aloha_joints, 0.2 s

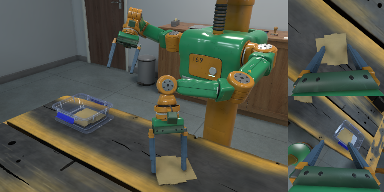R joints 78 106 -42 136 -72 77 -4, 319 -260 184, 57 19 -80, 57 -79 22, 80. L joints 77 7 -72 58 -129 98 96, 489 106 16, 23 25 -94, 77 -64 1, 75. Torso joints 658. Camera 926 401 474, -68 -60 -42, -66 75 0
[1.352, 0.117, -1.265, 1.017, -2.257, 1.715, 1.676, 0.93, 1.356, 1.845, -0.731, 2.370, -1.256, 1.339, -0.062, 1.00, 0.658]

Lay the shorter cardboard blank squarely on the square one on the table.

[1.353, 0.114, -1.266, 1.011, -2.258, 1.714, 1.673, 1.00, 1.355, 1.844, -0.730, 2.369, -1.255, 1.339, -0.062, 1.00, 0.658]
